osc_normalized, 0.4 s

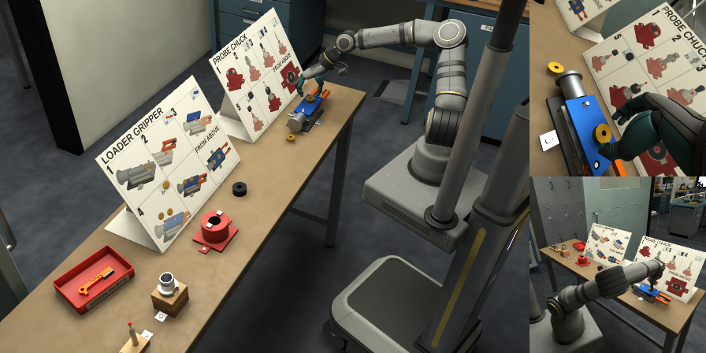R 541 12 84, 0 -1 -100, 75 67 0, 40, tips 12 13 104, 18 65 105, 4 66 105. Base. Camera -399 1173 1048, 52 -53 -67, -71 -71 1

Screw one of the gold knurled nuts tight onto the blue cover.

[-0.012, 0.005, -0.089, 0.005, 0.002, 0.364, 0.06, -0.001, 0.016, 0.000, 0.000, -0.013, 0.000, 0.000, -0.016, 0.000, 0.000, 0.000, 0.000]
